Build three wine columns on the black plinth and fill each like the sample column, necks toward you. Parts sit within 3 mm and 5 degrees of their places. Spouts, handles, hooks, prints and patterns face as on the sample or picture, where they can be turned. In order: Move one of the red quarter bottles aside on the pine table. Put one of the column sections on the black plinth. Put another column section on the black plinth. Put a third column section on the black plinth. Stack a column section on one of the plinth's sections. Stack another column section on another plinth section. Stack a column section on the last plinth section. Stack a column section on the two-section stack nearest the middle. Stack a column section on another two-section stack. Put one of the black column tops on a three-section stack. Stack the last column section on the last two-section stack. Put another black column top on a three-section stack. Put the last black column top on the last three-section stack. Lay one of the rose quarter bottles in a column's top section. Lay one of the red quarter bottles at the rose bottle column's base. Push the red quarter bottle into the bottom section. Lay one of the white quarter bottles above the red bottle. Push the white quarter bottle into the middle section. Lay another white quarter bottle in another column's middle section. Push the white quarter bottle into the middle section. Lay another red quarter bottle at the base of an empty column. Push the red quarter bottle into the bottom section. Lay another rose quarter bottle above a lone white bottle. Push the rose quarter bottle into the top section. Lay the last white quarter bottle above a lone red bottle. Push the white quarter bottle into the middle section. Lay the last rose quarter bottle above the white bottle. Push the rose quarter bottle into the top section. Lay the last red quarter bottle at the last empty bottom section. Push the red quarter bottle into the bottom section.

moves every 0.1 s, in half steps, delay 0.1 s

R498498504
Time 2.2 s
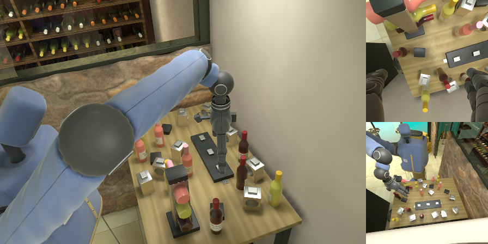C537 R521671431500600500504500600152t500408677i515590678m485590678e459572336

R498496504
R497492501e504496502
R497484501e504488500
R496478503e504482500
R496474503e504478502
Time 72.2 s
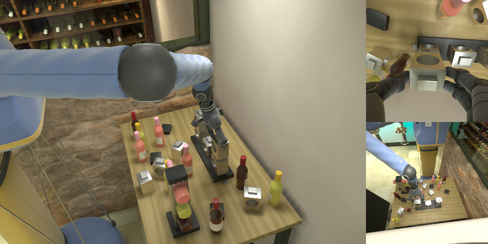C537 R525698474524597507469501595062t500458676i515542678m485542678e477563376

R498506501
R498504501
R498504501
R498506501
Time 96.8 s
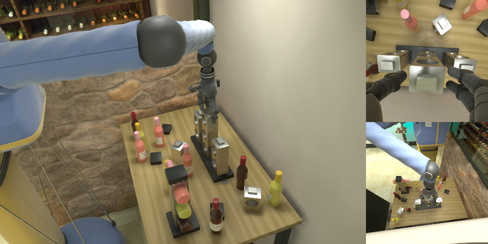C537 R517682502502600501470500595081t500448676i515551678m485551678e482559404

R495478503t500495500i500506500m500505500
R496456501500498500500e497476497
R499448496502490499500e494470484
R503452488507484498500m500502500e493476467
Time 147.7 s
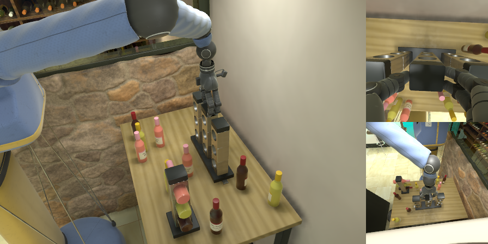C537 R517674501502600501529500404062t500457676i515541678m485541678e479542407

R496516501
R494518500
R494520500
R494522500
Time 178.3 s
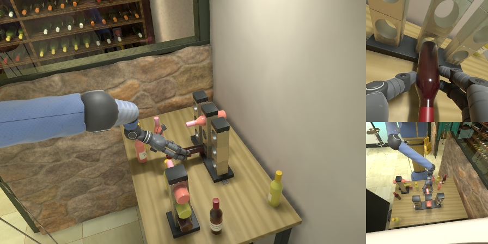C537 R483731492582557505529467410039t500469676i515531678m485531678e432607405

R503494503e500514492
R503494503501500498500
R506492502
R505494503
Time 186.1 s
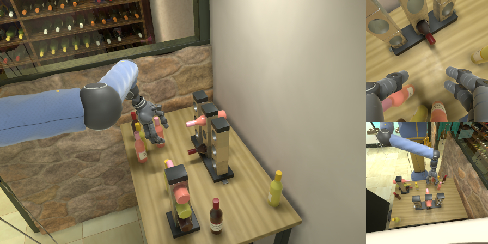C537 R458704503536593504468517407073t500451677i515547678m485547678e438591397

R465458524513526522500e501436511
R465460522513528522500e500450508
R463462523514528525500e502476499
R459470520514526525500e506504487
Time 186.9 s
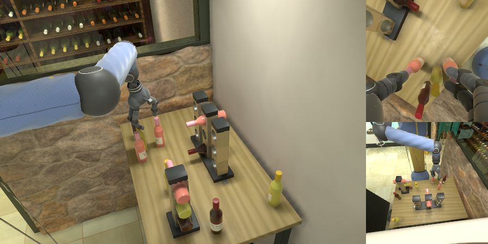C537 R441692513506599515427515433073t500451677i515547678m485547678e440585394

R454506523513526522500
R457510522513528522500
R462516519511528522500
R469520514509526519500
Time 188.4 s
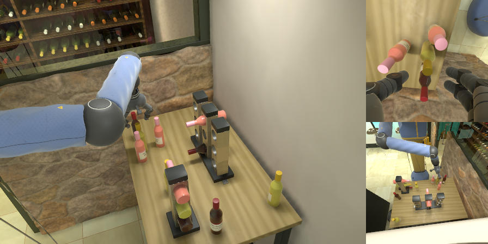C537 R429698519489596527407500462073t500451677i515547678m485547678e440602388

hold
hold
R498518499t500505500i500495500m500495500
R498540499502500499500
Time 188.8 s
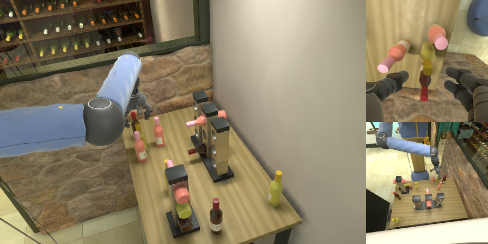C537 R429700519489596527407500462071t500452677i515546678m485546678e440603388

R496558499t500505500i500495500m500495500
R498564499t500505500i500495500m500495500
R496568501500502500500t500505500i500495500m500495500
R498562501t500505500i500495500m500495500
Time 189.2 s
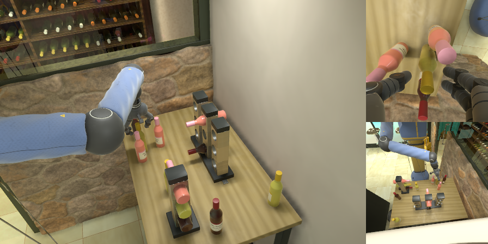C537 R429714519489595528407500462058t500459677i515539678m485539678e438611388

R498550501t500505500i500495500m500495500
R498536501t500505500i500495500m500494500
R496524499t500506500i500495500m500494500
R498512499t500506500i500495500m500494500
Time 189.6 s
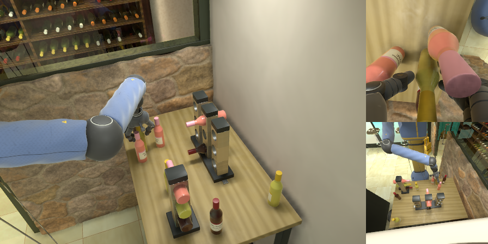C537 R429723519489595528407500463045t500465677i515534678m485533678e436616388

Rt500501500i500495500m500494500
R498500501i500499500m500499500
Rt500508498i500495499m500494498
R498500501t500517495i500490497m500489496
Rt500523492i500485495m500484495
Rt500521493i500485496
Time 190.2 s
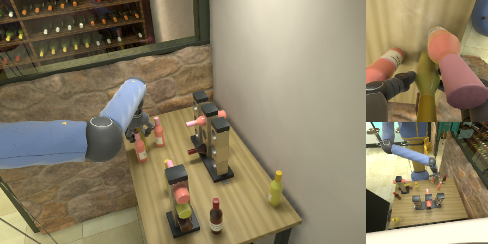C537 R429724519489595528407500463038t500469676i515530677m485529678e436617388

R496496501t500521493
R496484501501500496500
R496470501502498492500
R496454501502494484500e512466495
R490442497502490478500e515452498
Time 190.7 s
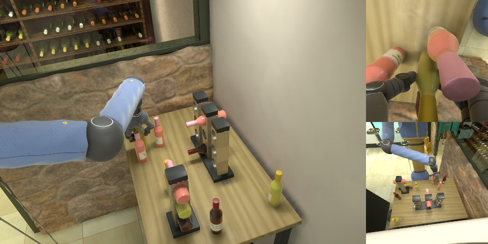C537 R429720518493595529408505462038t500469676i515530678m485530678e437613387

R486428496503488472500
R485422494504484468500
R484418491504480468500
R486418490502478469500
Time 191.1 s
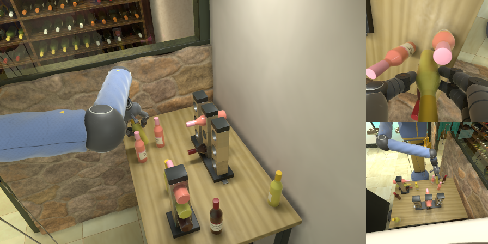C537 R427706517511594532416526453038t500469676i515531678m485530678e441600385

R491420489502478471500
R493424488500478471500
R500430485500478471500
R504438486497478472500
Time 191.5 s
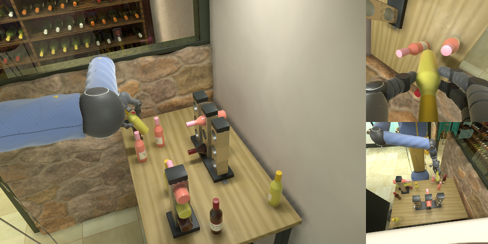C537 R426689514526589537433544440038t500470676i515531678m485530678e443587384

R513448483495478472500
R521460483496478470500e507452489
R530474479496478470500
R539484477493478471500
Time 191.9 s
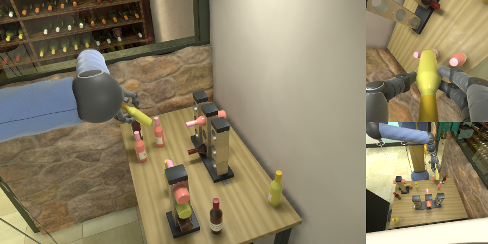C537 R431680511538583540455555429038t500470676i515531678m485530678e445576381

R548500476491480471500
R554510475489482470500
R557518474489482470500
R561526473487482470500t500519494i500483495m500483495e503492482
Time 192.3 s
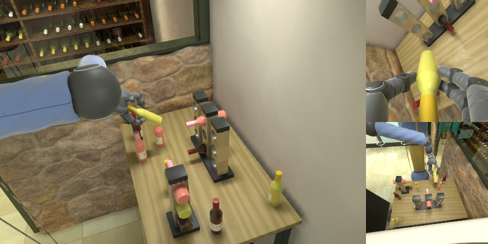C537 R443681505550576541479557420038t500470676i515531678m485530678e446573377

R563536474486484469500
R563540474486486467500
R559540474486486467500
R554542475486488467500
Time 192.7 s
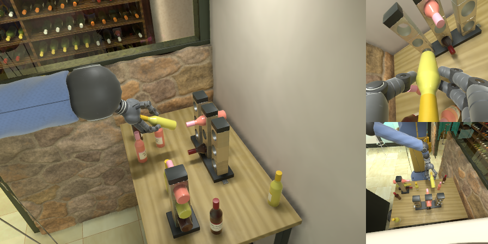C537 R458690499562568540502550413038t500470676i515531678m485530678e446573377

R547542478486490467500
R541542478484492467500
R534538480484494467500
R527536485485496465500
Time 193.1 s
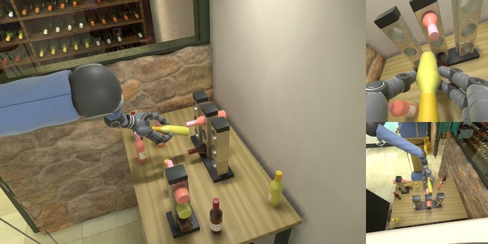C537 R470700494574556538519537409038t500470676i515531678m485530678e444575383

R522532487485496465500e487550532
R518532488484498467500e488558530
R516530486485500465500e484554543
R511524491485498465500e477550548
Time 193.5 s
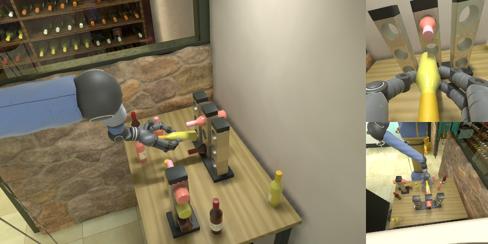C537 R476707491585540534529519406038t500469676i515530678m485530678e441585391

R505518495486500467500e480552544
R504510499489500472500e477546537
R509502505491500479500e483528531
R512498508495500488500
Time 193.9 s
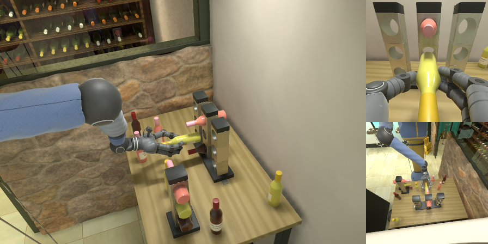C537 R478711489592524532532503405038t500469676i515530678m485530677e438594398

R507496504
R500496500
R496494501501500498500
hold
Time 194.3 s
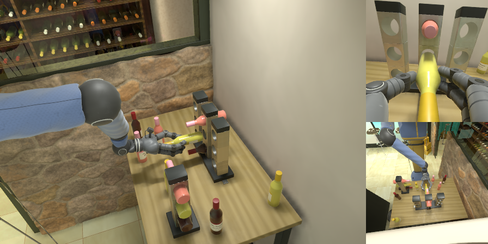C537 R480711490592522532532501405038t500469676i515530678m485530677e437594399

R498496501
R501498502501502496500
R505498505502502494500
R505498505502502494500
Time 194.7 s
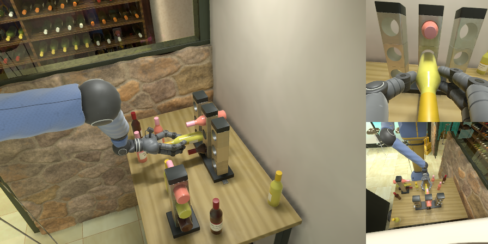C537 R481711490593521531531501405038t500469676i515530678m485530677e437595400

R507496506
R507496504
R507494504m500485496
R507494506501500498500
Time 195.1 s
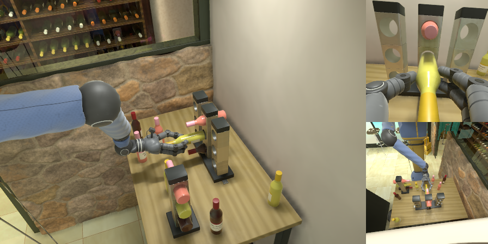C537 R483711491593519530531501405038t500469676i515530678m485530677e436595401

R505494505
R503496503
R502496501
R500496500
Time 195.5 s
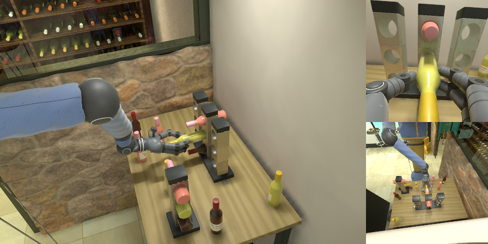C537 R485711492593519530531501405038t500469676i515530678m485530677e436595402

hold
hold
hold
hold
R509494505
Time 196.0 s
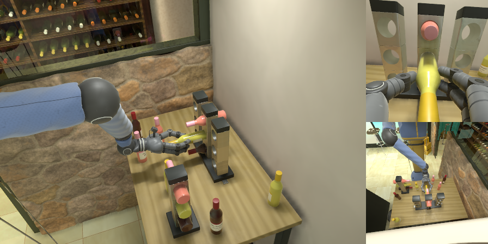C537 R485711492593519530531501405038t500469676i515530678m485530677e436595402

R522494510
R536494514
R545494518
R547492519e491494518
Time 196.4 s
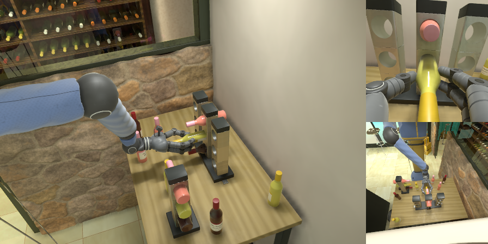C537 R493711495593519530531501405038t500469676i515530678m485530677e434592407

R545494516e497502505
R536496512e498508499
R523494508
R508496502
